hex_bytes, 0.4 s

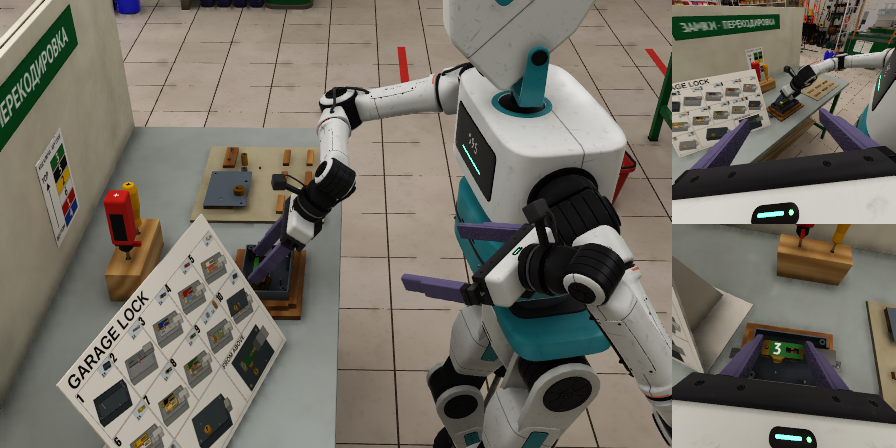R -158 982 1201, -60 80 1, 2 0 100, 77. L 155 724 903, -64 41 65, 67 -13 74, 128. Base. Camera 1043, 0 59 81, 100 0 0

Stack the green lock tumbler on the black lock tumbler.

7B480286A8008008007A9800800800800800800000800800800
